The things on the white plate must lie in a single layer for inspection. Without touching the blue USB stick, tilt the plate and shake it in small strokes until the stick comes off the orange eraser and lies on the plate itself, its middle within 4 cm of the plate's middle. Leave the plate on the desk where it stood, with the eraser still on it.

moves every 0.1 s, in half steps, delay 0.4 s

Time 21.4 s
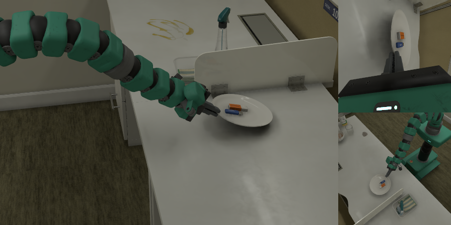C533 R535740618575558531555419518003e450658574

hold
R504492499
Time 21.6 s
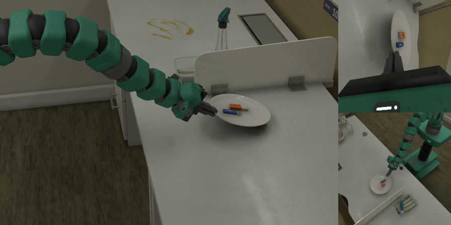C533 R531740617576557531555418517003e449657574

R498492499
hold
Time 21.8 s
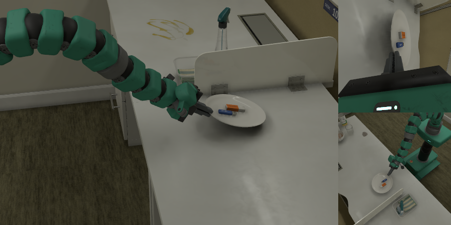C533 R530740617575558531555419518003e448656572

hold
hold
